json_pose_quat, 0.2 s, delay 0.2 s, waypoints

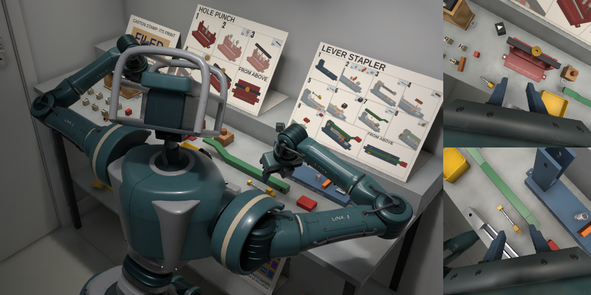R 382 -43 82, 21 36 -91, 89 -46 2, 49. L 367 467 181, 40 10 -91, 24 -97 0, 40. Base. Camera -554 -658 966, 61 54 -58, 66 -75 1
{"right": {"position": [0.382, -0.043, 0.082], "rotation": [0.102, -0.835, -0.508, -0.188], "gripper": 0.049}, "left": {"position": [0.367, 0.467, 0.181], "rotation": [0.026, -0.970, -0.119, -0.209], "gripper": 0.040}, "base": [0.000, 0.000, 0.000]}

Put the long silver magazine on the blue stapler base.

{"right": {"position": [0.347, -0.002, 0.083], "rotation": [0.130, -0.753, -0.623, -0.166], "gripper": 0.052}, "left": {"gripper": 0.039}}
